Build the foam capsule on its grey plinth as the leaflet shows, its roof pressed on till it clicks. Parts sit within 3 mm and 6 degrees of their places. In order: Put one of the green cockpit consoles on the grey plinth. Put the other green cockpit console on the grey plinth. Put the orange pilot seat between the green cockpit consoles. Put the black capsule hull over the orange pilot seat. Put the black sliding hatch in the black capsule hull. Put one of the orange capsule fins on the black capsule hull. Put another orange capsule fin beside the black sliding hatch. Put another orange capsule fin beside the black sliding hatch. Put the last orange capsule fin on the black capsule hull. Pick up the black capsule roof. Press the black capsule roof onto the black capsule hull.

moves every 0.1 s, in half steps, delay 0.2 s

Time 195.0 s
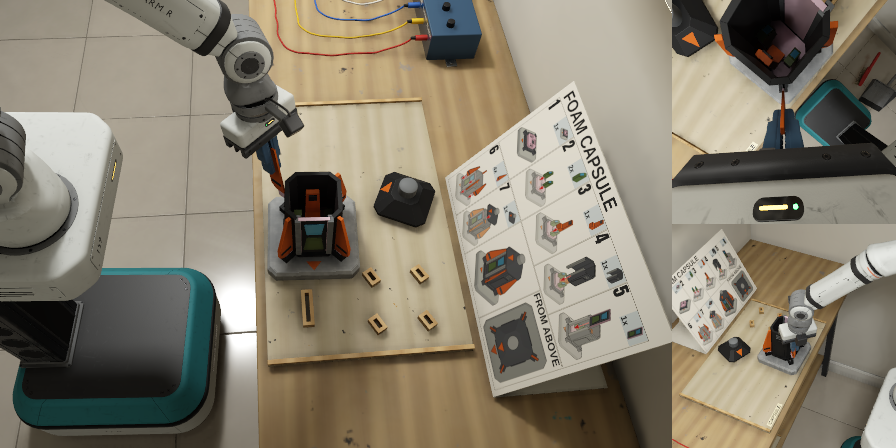C561 R483693383513598488433500426003e408573375

hold
hold
hold
R501504498
R504508497
R504510497
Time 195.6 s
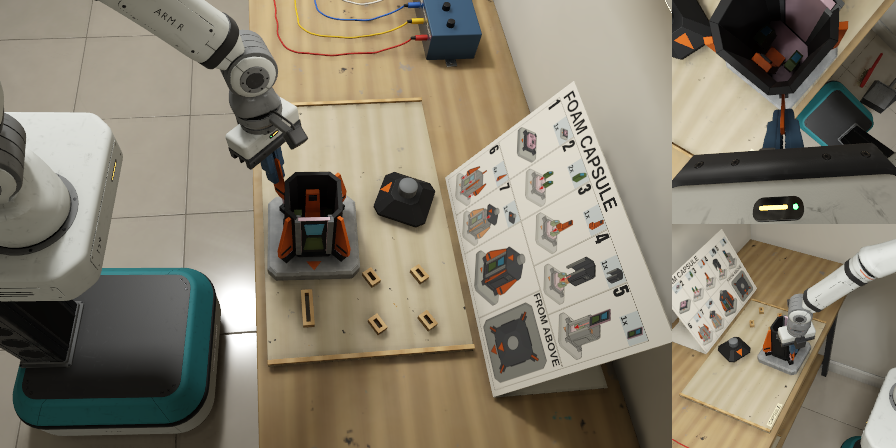C561 R484697382513598488433500426003e412574376

R503508499
R500504500
R497502501
R497502501502500501500
R501500498504500505500
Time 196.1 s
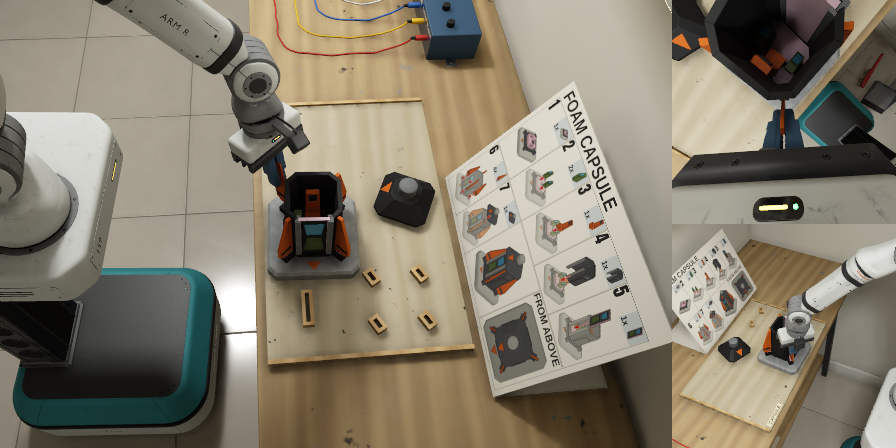C561 R485699381513598488433500426003e414574376

R505500496508500511500
R505500496509500512500
R505500496510500510500
R505500496510500510500
R505502496510500510500
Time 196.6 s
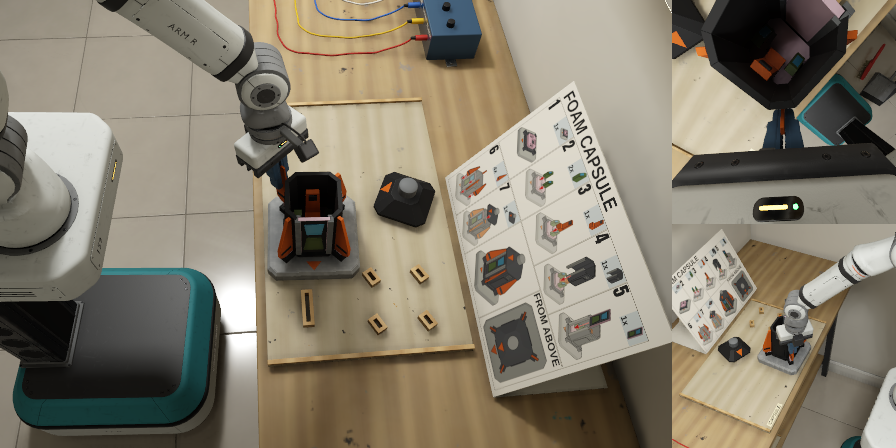C561 R486699381507599493433500426003e416575375

R504506497
R500508500503500504500
R500510500
R500512500
R500510500
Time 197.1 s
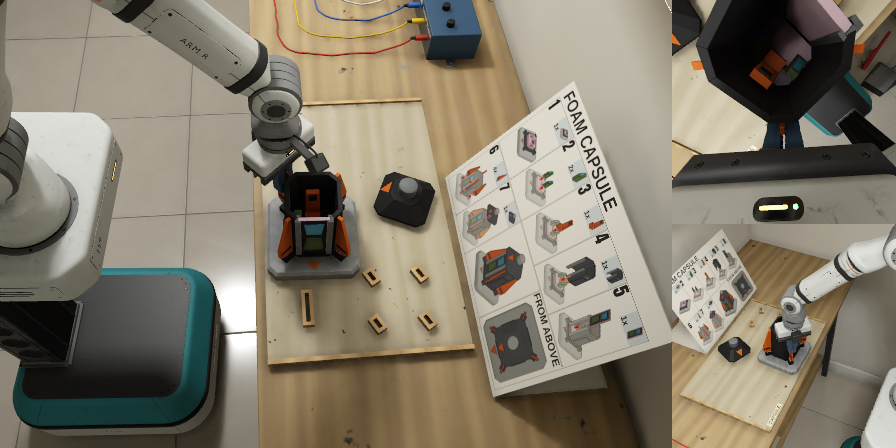C561 R487700380501600500433500426003e420577373

hold
hold
R500502500500500500510
R498502499500500500505
hold
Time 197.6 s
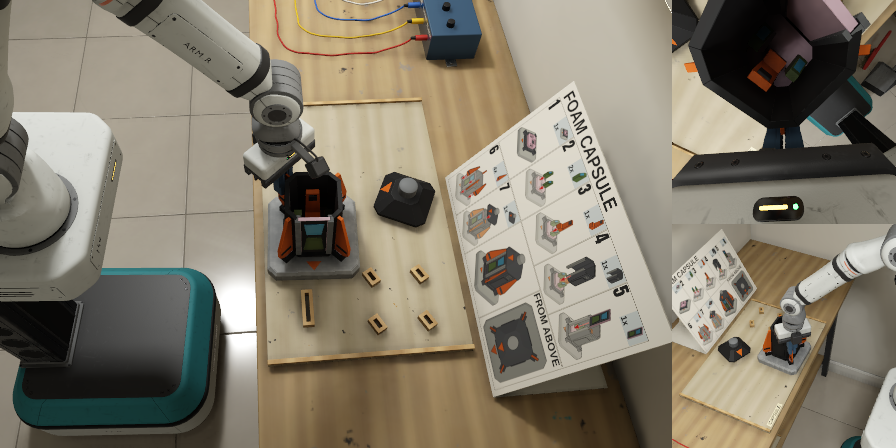C561 R487701380501600500433500426003e421577373

hold
hold
hold
R500498500500500500508
hold
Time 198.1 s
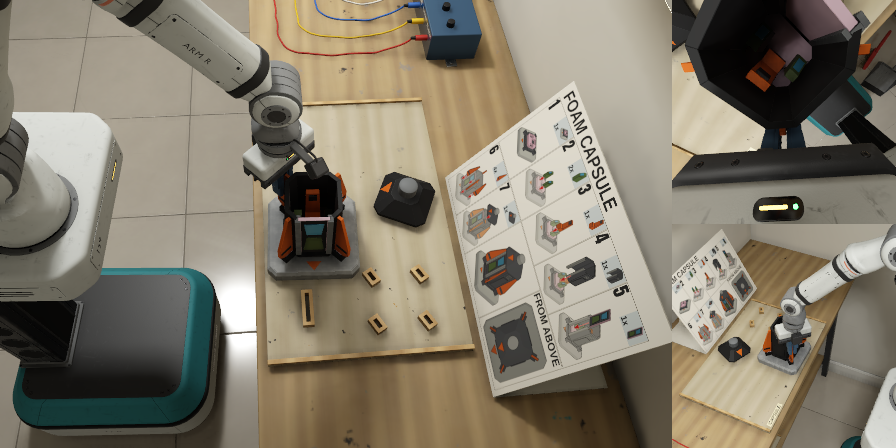C561 R487702379501600500433500426006e421577373

hold
hold
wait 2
R500496500
R502490501
R502472501
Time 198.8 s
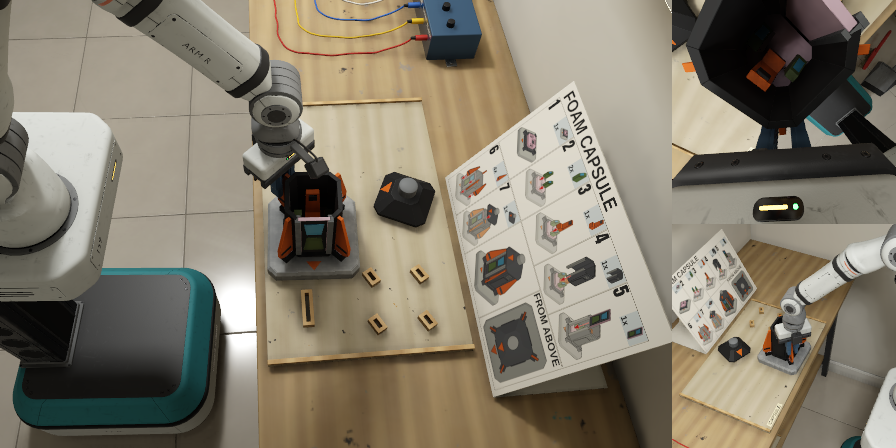C561 R487702379501600500433500426014e421577373

R500444500
R498424499500500500536
R498418499
R508432502500498500500
R522458505500496500500
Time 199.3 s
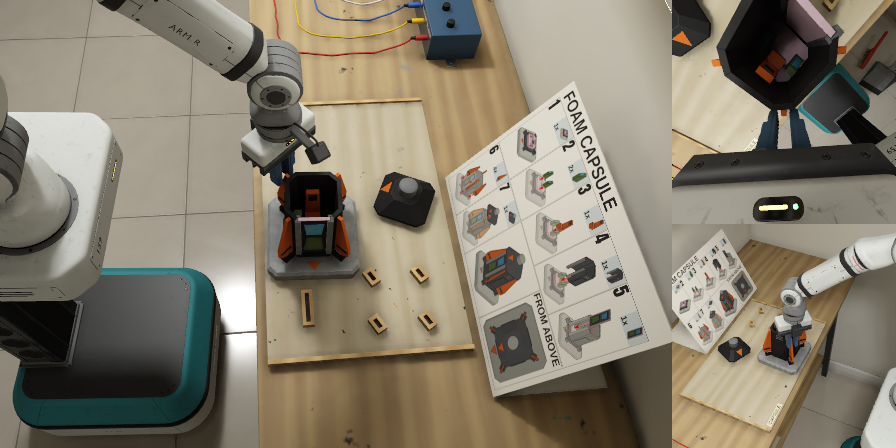C561 R487691379501600500433500426014e414574372

R548480508500490500500
R583494512499484502500
R609500517499478502500
R621504522502476501500
R624510521501476498500
